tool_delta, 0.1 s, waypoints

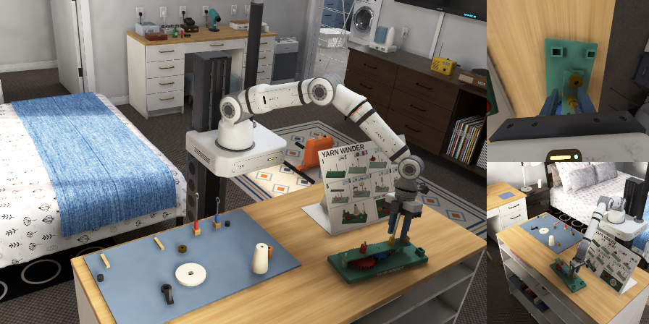R 570 861 1199, -3 97 -22, 56 -17 -81, 37. Base. Camera 1811, 4 47 88, 100 -8 0

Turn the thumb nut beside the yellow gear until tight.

R511489500501500500499 B500500500
